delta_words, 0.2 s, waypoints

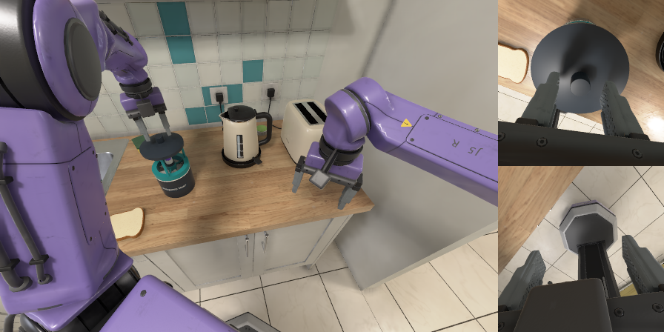R 161 349 256, 0 100 0, 90 0 -44, 94. L -276 324 461, 1 100 1, 88 -1 47, 50. Base. Camera 1482, 0 71 70, 100 0 0

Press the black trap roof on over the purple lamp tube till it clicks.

R right 0 L right 30 up 39 near 1 B500500500
